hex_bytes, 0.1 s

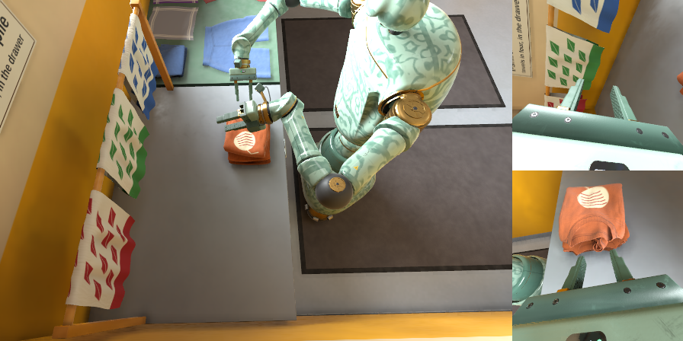R -60 1005 794, 4 62 -78, -100 -4 -8, 44. L -107 782 517, -95 32 -6, 31 94 10, 49. Base. Camera 1896, -1 91 41, 100 1 0

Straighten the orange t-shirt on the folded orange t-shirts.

8098008357EA83882D9967DB7DB80F8328208458D6800800800
